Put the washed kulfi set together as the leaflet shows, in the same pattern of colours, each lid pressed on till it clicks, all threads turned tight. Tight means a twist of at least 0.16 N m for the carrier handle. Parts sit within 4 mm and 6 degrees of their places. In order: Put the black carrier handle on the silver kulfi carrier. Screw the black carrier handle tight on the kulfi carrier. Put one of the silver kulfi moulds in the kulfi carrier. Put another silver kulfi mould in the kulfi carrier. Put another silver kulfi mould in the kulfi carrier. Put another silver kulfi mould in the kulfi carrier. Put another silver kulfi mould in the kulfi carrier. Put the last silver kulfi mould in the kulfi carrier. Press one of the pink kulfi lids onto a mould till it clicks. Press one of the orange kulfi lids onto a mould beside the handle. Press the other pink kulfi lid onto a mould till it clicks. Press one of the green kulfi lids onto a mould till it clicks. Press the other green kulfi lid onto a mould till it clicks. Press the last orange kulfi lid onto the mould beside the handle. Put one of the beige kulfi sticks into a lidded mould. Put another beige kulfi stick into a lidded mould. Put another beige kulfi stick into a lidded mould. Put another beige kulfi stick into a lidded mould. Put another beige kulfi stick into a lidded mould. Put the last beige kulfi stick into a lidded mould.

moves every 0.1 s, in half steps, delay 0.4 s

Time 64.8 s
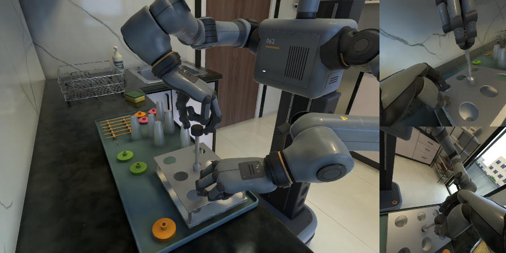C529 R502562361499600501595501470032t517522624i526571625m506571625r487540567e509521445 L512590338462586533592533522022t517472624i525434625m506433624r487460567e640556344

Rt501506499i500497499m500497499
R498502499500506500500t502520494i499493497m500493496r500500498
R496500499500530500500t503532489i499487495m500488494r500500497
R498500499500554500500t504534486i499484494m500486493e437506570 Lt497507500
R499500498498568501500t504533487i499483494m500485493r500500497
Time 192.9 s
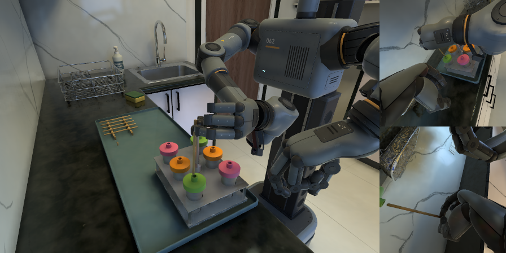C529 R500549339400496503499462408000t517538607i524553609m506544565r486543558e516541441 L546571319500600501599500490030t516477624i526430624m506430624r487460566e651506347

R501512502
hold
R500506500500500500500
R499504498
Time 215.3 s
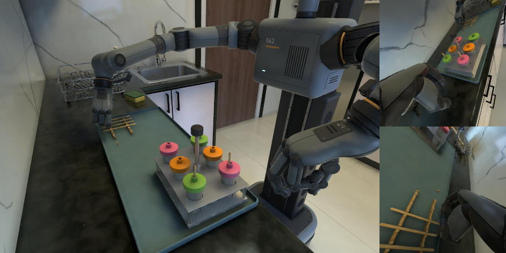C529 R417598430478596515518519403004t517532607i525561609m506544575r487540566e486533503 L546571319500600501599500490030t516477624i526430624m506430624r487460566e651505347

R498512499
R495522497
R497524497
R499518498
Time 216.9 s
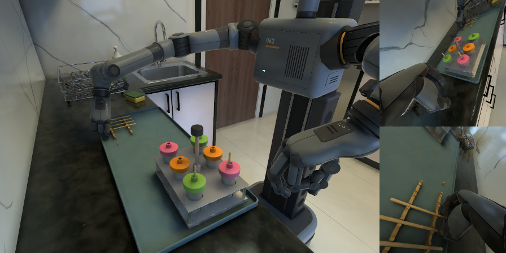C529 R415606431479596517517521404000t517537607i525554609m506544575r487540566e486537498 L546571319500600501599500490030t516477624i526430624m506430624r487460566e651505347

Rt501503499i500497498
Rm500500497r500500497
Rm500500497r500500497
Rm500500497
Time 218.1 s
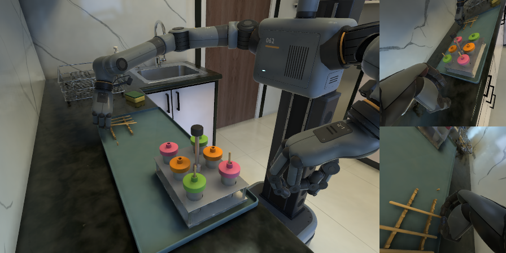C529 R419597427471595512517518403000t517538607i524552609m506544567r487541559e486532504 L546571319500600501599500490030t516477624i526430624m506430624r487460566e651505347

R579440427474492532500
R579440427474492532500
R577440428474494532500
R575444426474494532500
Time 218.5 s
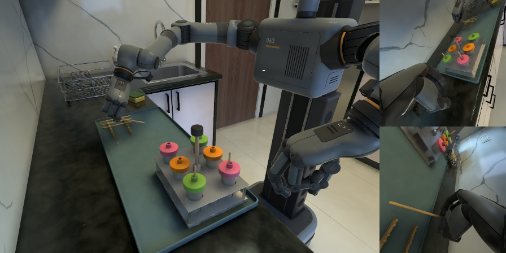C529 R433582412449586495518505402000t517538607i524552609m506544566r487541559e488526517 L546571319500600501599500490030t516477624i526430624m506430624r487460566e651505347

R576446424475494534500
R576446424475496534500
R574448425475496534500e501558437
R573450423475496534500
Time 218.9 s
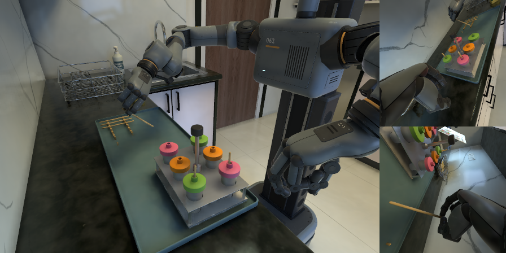C529 R450568395430568477524491403000t517538607i524552609m506544566r487541559e488531518 L546571319500600501599500490030t516477624i526430624m506430624r487460566e651505347

R575454420475494534500
R577458420475494534500
R577466420475496534500e524550412
R578478417475496534500e530544410
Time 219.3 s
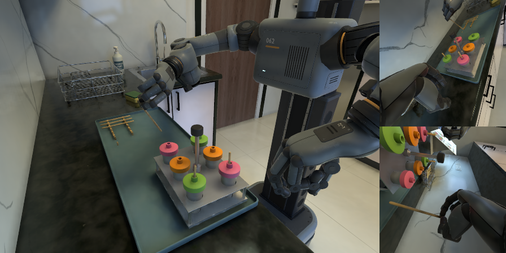C529 R466556378417543464531481407000t517538607i524552609m506544566r487541559e488544508 L546571319500600501599500490030t516477624i526430624m506430624r487460566e651506347

R563498430479496529500
R539528455485498521500
R517534479491498513500
R505518494
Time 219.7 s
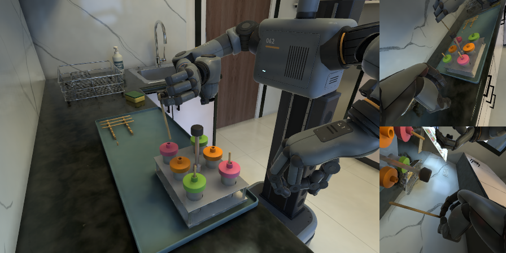C529 R483546360412514455541473413000t517538607i524552609m506544566r487541559e491555491 L546571319500600501599500490030t516477624i526430624m506430624r487460566e651506347

hold
hold
hold
R499502504499500496500
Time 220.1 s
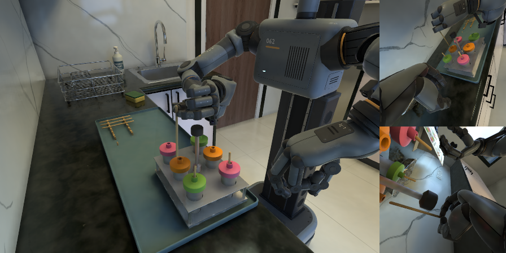C529 R490549352412497452546471416000t517538607i524552609m506544566r487541559e498564480 L546571319500600501599500490030t516477624i526430624m506430624r487460566e651506347

R501502510499500490500
R501502510
hold
Rt500502500m500501499r500501499
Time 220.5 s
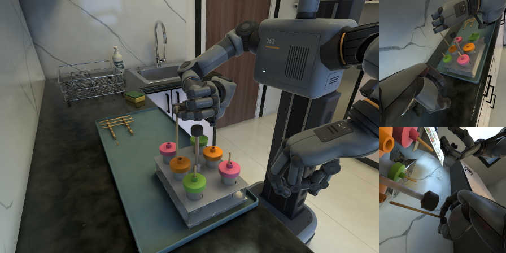C529 R491550352412498452546471416000t517538607i524552609m506544566r487541559e498564480 L546571319500600501599500490030t516477624i526430624m506430624r487460566e651506347

hold
hold
hold
R501502502
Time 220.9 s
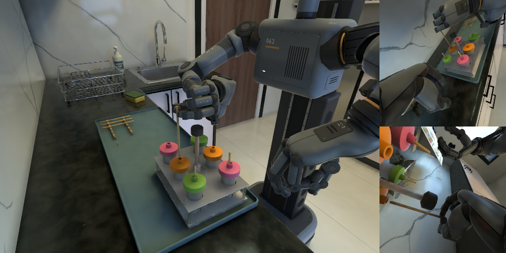C529 R491550353412501452545469417000t517538607i524552609m506544566r487541559e498565481 L546571319500600501599500490030t516477624i526430624m506430624r487460566e651506347

R500506500
R500510500
R500512500
R500510500
R500508500
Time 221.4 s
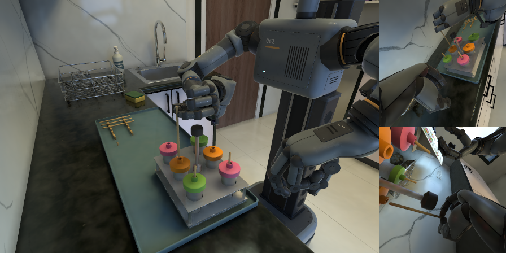C529 R491551353412501452545469416000t517538607i524552609m506545565r487542558e498565481 L546571319500600501599500490030t516477624i526430624m506430624r487460566e651506347

hold
hold
R500502500
R500498500
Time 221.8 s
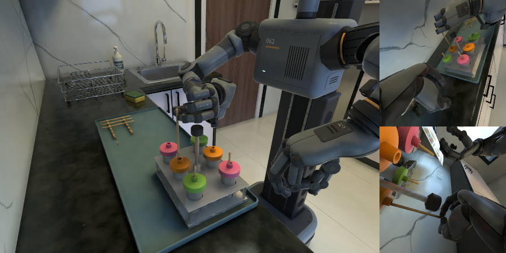C529 R491552353412501452545468417000t516538607i524552609m506545565r487542558e498566481 L546571319500600501599500490030t516477624i526430624m506430624r487460566e651506347

R500486500
R500476500
R501482502
hold
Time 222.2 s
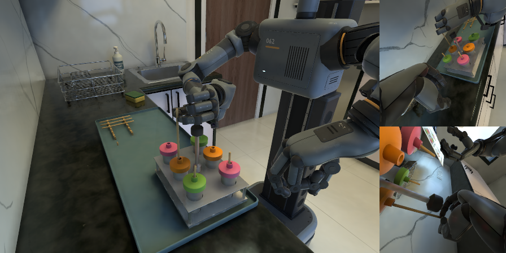C529 R491553353412501452545469416000t516538607i524552609m506545565r487542558e499566481 L546571319500600501599500490030t516477624i526430624m506430624r487460566e651506347

R498498501
hold
R500500500
hold
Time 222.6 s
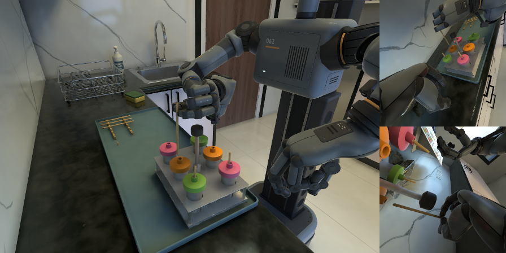C529 R491550353412501452545469417000t516538607i524552609m506545565r487542558e498565481 L546571319500600501599500490030t516477624i526430624m506430624r487460566e651506347

hold
R502500501
hold
R500500500
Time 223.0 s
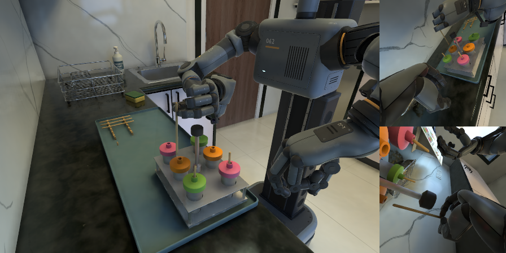C529 R491550353412501452545469416000t516538607i524552609m506545565r487542558e498565481 L546571319500600501599500490030t516477624i526430624m506430624r487460566e651506347

hold
hold
R506506500
R511512501e503502497
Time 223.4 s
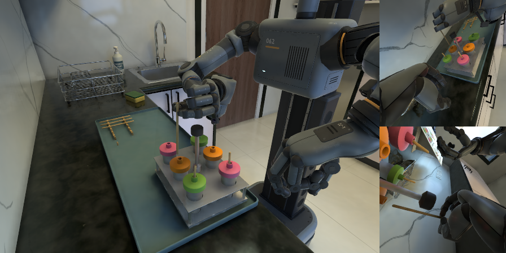C529 R491550353412501452545469416000t516538607i524552609m506545565r487542558e498565481 L546571319500600501599500490030t516477624i526430624m506430624r487460566e651506347

R508512500e502502499
R502508499e502502499
R500510500e502504499
R500510500t501503499i500496497e502502499
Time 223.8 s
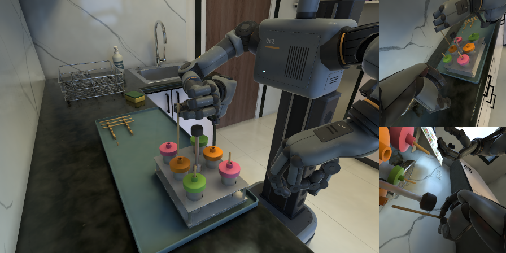C529 R492551353412501452545469417000t516538607i524552609m506545565r487542558e498565481 L546571319500600501599500490030t516477624i526430624m506430624r487460566e651506347

R500510500
R500510500
hold
hold
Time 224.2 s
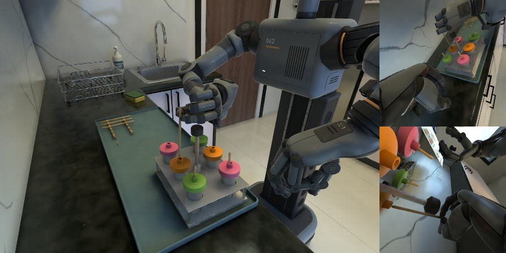C529 R492553353412501452545469416000t516538608i524551608m506545565r487542558e499566481 L546571319500600501599500490030t516477624i526430624m506430624r487460566e651506347

hold
hold
hold
R498498501
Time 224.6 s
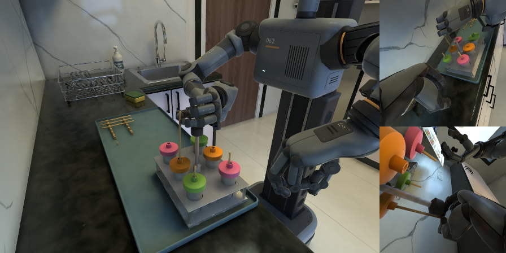C529 R492555353412501452545469416000t516538607i524551608m506545565r487542558e499566481 L546571319500600501599500490030t516477624i526430624m506430624r487460566e651506347

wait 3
R498512501506500484500
R494520502515500466500
R494514500524500454500
R496504499530500444500
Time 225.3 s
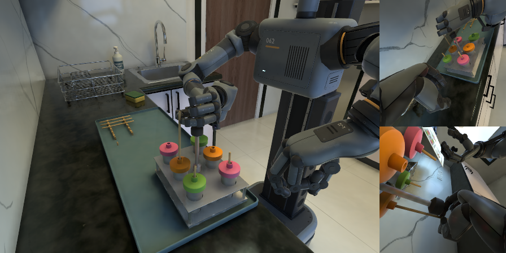C529 R492554353412501452545469417000t516538607i524551608m506545565r487542558e499566481 L546571319500600501599500490030t516477624i526430624m506430624r487460566e651506347

R498502499535500440500e475440480
R498504499537500439500
R498502499533500441500
R498502499531500443500
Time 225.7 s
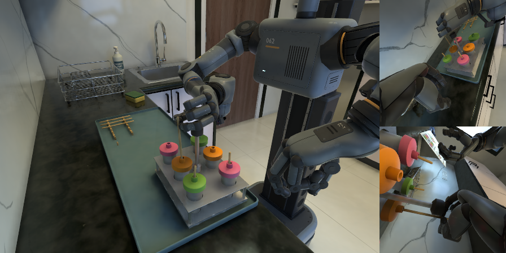C529 R491558353415525453538468413000t516538608i524552608m506545565r487542558e498565481 L546571319500600501599500490030t516477624i526430624m506430624r487460566e651506347

R498502501527500450500
R500502500523500458500
R498504499522500460500
R497504497521500463500
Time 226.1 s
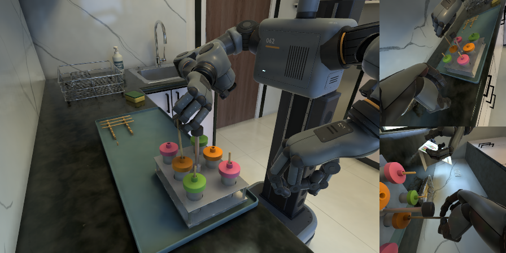C529 R491560353436569465525476406000t516537608i524551608m506545565r487542558e494552476 L546571319500600501599500490030t516477624i526430624m506430624r487460566e651506347

R499502498512500476500
hold
R501500502502500499500
hold
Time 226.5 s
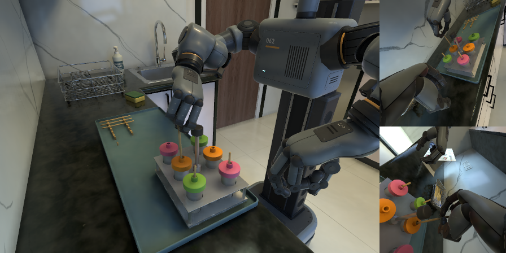C529 R491562353463591480519486403000t517537608i524552608m506545565r487542558e493545472 L546571319500600501599500490030t516477624i526430624m506430624r487460566e651506347

R500500500500500500500
hold
hold
R501524502498500501500
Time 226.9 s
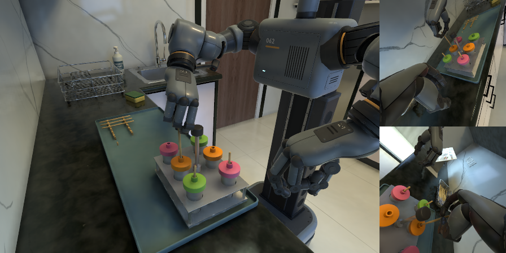C529 R491562353473595485518490402000t517537608i524552608m506545565r487542558e494543469 L546571319500600501599500490030t516477624i526430624m506430624r487460566e651506347

R501548504494500502500
R502564506495500504500
R502564506495500504500
R501552504494500502500
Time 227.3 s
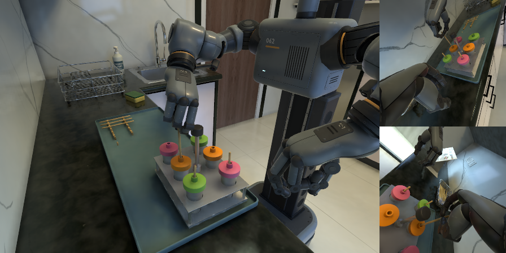C529 R491562353473595485518489402000t517537608i524552608m506545565r487542558e494543469 L546571319500600501599500490030t516477624i526430624m506430624r487460566e651506347

R501536504496500501500
R501518502
hold
Ri500496498
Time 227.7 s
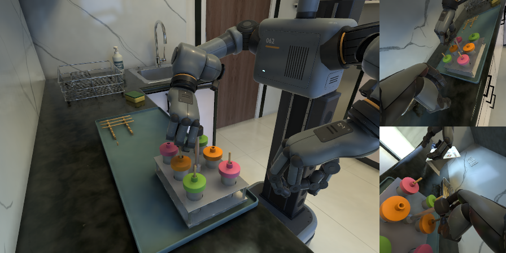C529 R492576354471594481518486403000t517537608i524552609m506545565r487542558e494551473 L546571319500600501599500490030t516477624i526430624m506430624r487460566e651506347

hold
hold
Rt502505498
Rt501504498i500497498
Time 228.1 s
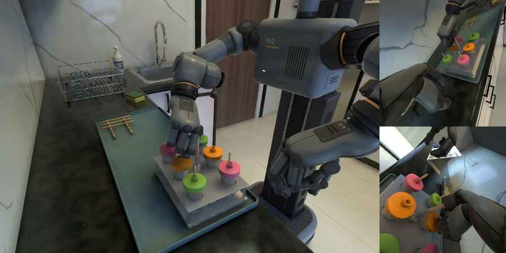C529 R492579354471594480518485403000t517537608i524552609m506545565r487542558e495554475 L546571319500600501599500490030t516477624i526430624m506430624r487460566e651506347

R500502500t500501499i500499499
Rt500499500i500501500
Rt500498500i500501500
Rt500497500i500502500
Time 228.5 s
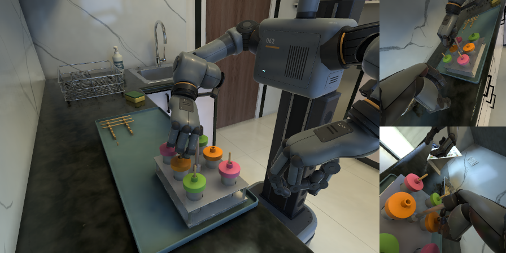C529 R492579354471594480518485403000t517537608i524552609m506545565r487542558e495554475 L546571319500600501599500490030t516477624i526430624m506430624r487460566e651506347

Rt500497500i500503500
R499496502t500495500i501507500m500499504r500499504
R499474502t500498500m500499507r500499505
R492452509m500499507r500499505
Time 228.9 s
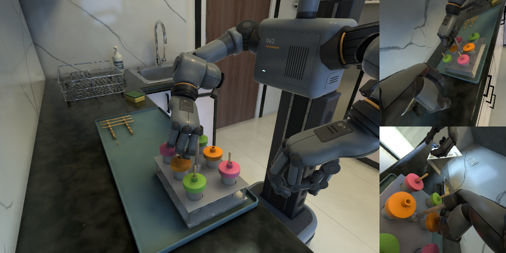C529 R492579354471594480518485403000t517536608i524553609m506545565r487542558e495554475 L546571319500600501599500490030t516477624i526430624m506430624r487460566e651506347

R465458537504500499500m500500505r500499505e479468527
R436478568510500499500m500500503r500499504
R419498582512500497500m500500502
R416510585512500497500
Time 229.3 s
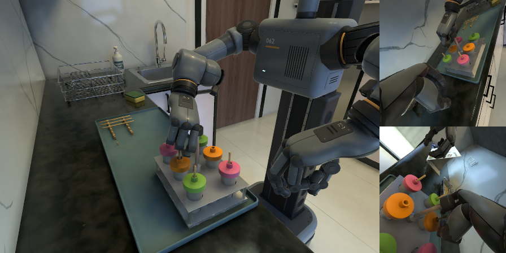C529 R491576355471594480518485403003t517532608i525560609m506544570r487541562e495553475 L546571319500600501599500490030t516477624i526430624m506430624r487460566e651506347

R416518583512500497500m500500501
R419520582512500497500
R419522582512500497500
R419526582512500499500
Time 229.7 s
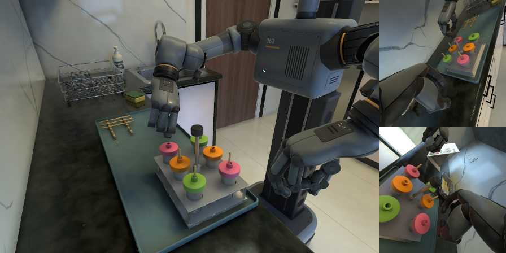C529 R478572369472595486518491402004t517532608i525560609m506544574r487540566e490548484 L546571319500600501599500490030t516477624i526430624m506430624r487460566e651506347

R419528580512500499500
R419530580512502497500
R419530580510502497500
R421532579512500497500
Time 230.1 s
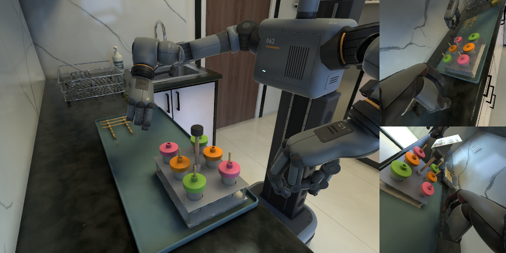C529 R460577388474596494518499402003t517532608i525560609m506544575r487540566e488546497 L546571319500600501599500490030t516477624i526430624m506430624r487460566e651506347

R421532579512500499500e499486517
R421534579512500499500
R421534579510500499500
R423536578510500497500
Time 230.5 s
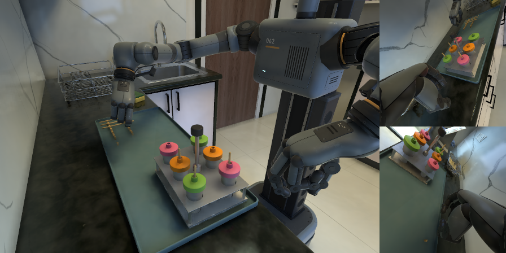C529 R443583406476597502518506402003t517532608i525560609m506544575r487540566e488546505 L546571319500600501599500490030t516477624i526430624m506430624r487460566e651506347

R424542576512502499500
R430544568512502499500
R448542552508500500500
R469536530506500500500
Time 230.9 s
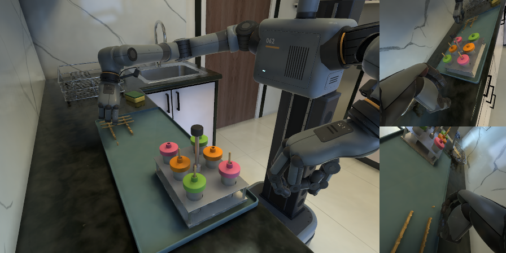C529 R426591424478597509518514403003t517532608i525561609m506544575r487540566e488544508 L546571319500600501599500490030t516477624i526430624m506430624r487460566e651506347

R485522515
hold
hold
hold
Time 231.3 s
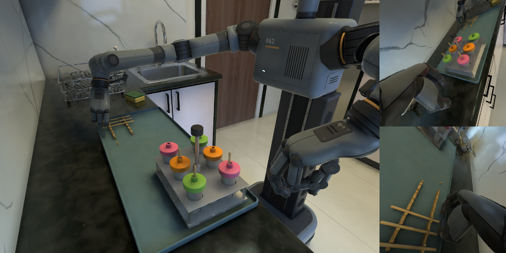C529 R413600437480597516518520404003t517532608i525561609m506544575r487540566e488545503 L546571319500600501599500490030t516477624i526430624m506430624r487460566e651506347

R501512496
R500524492499500498500
R500524492
R501516496
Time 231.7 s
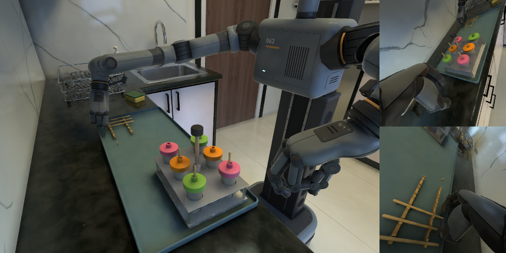C529 R412602438479596517518521404003t517532608i525561609m506544575r487540566e488545501 L546571319500600501599500490030t516477624i526430624m506430624r487460566e651506347

hold
hold
hold
hold
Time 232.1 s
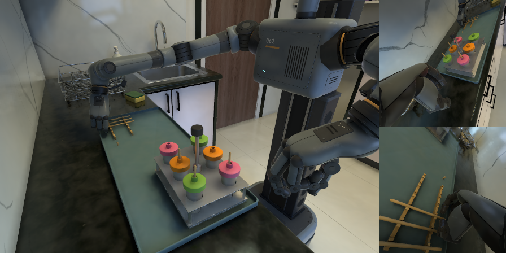C529 R412606437480597517518521404003t517532608i525561609m506544575r487540566e488546498 L546571319500600501599500490030t516477624i526430624m506430624r487460566e651506347

hold
R500500500
hold
R500500500
hold
R499500498
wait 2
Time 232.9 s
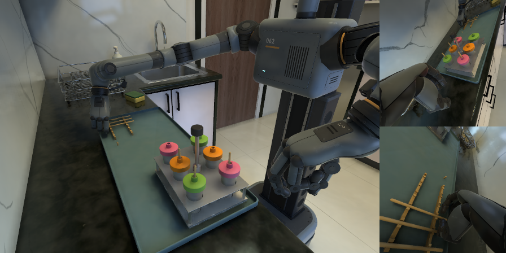C529 R412607437480597517518521404003t517532608i525561609m506544575r487540566e488547498 L546571319500600501599500490030t516477624i526430624m506430624r487460566e651506347

hold
hold
Rt501505500i500495500
hold
Ri499495500
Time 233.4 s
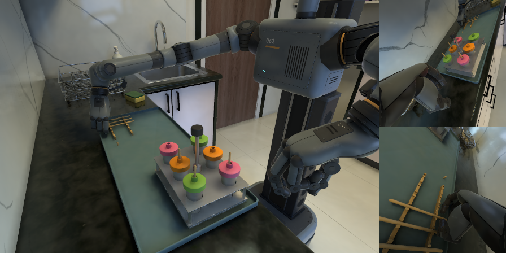C529 R412607437480597517518521404003t517532608i525561609m506544575r487540566e488547498 L546571319500600501599500490030t516477624i526430624m506430624r487460566e651506347

Rt500498500i499495500
Ri500495500
Rt500501499i500499499
Rt501506498i500498498m500500498r500500498
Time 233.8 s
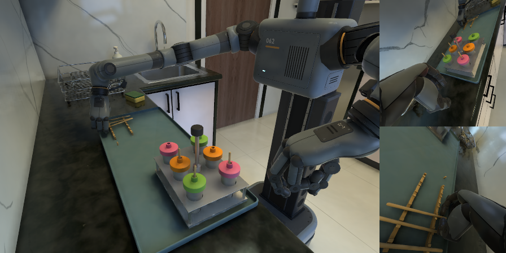C529 R412607437480597517518521404000t517536608i525556609m506544575r487540566e488547498 L546571319500600501599500490030t516477624i526430624m506430624r487460566e651506347

Ri500498498m500500497r500500497
hold
Rt500503499i500497498m500500497r500500497
Rm500500497r500500497
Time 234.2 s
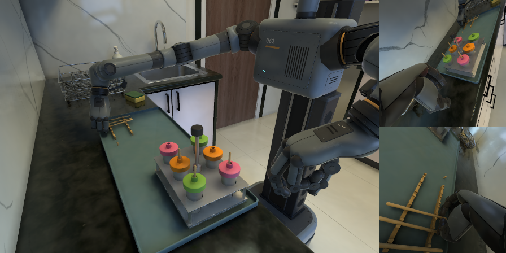C529 R412607437480597517518521404000t517535608i524553609m506544575r487540566e488547498 L546571319500600501599500490030t516477624i526430624m506430624r487460566e651506347

Rm500500497
Ri500497499m500500497r500500497
R504486499499500502500
R509462495495500506500m500500497r500501498
